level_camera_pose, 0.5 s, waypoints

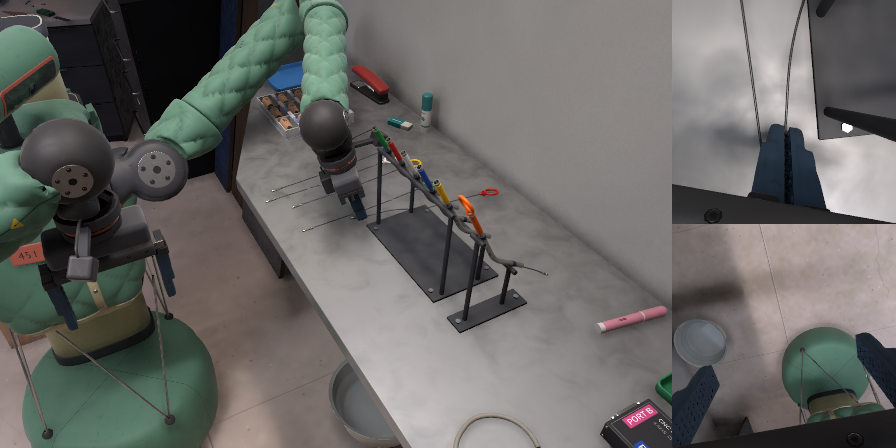R -284 525 501, 0 100 0, -89 0 -45, 110. L 29 695 891, 30 95 5, 15 0 -99, 3. Camera 710, -2 63 78, 100 3 0
R429631375500600500411500455110 L507674473530595505515500401003

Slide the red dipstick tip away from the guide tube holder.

L507671475530595503508500400000
